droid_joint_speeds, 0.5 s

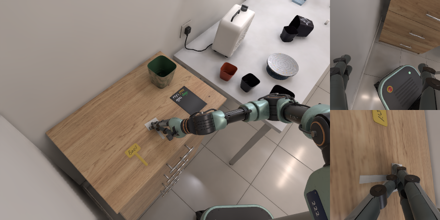R joints -14 43 117 12 -59 67, 510 -434 855, 69 -23 -69, 47 -58 66, 0, tips 0 25 141, 12 23 157, -12 30 158. L joints -36 17 107 57 -45 40, 303 193 669, 44 -52 -73, -57 -79 22, 126, tips 0 75 145, 12 -74 147, -12 -74 147. Torso joints 692. Camera 552 -9 1717, -8 -52 -85, -100 4 6

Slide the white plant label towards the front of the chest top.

[-0.11, 0.09, 0.08, -0.03, 0.02, 0.13, 1.00, 0.000, -0.001, -0.005, 0.000, 0.002, 0.003, 0.000, -0.016, -0.007, 0.00, 0.00, 0.00, 0.00, 0.00, 0.00, 0.00, 0.000, 0.000, 0.000, 0.000, 0.000, 0.000, 0.000, 0.000, 0.000, 0.000]
